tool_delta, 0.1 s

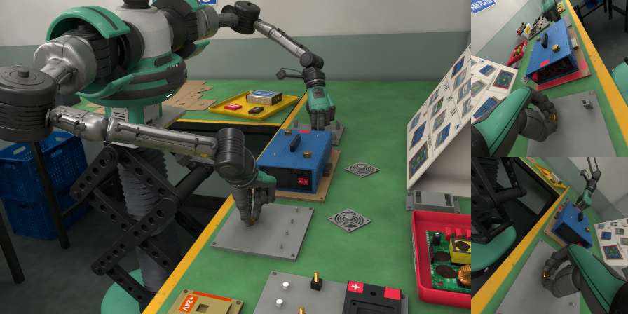R -10 467 734, 0 100 0, 36 0 93, 9, tips 15 34 124, 24 58 125, 6 59 125, -10 40 60, -21 40 54. L 210 469 1191, 1 100 2, -6 -1 100, 9, tips 15 -34 124, 25 -58 125, 6 -58 125, -10 -40 60, -20 -39 55. Base. Camera 492, -3 41 91, 100 8 0

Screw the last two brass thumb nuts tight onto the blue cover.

R500500499500500499491t503521493i498491497m500490496r500501497l500500498 L500500500500500500491t502481493i498509496m499509496r500499498l500500499 B500500500
